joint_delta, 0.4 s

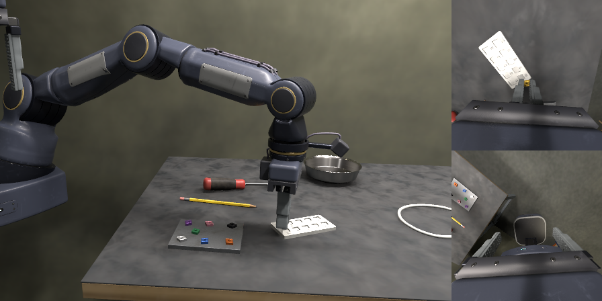R joints -34 34 9 69 -20 91 43, 446 14 1138, 0 0 -100, 0 -100 0, 110. L joints 19 61 -3 33 -16 78 14, 633 443 885, 0 0 -100, 53 -85 0, 12. Torso joints 504. Camera 1034 -63 1194, -71 64 -27, 67 75 2

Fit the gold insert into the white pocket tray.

L523469530542474488268488
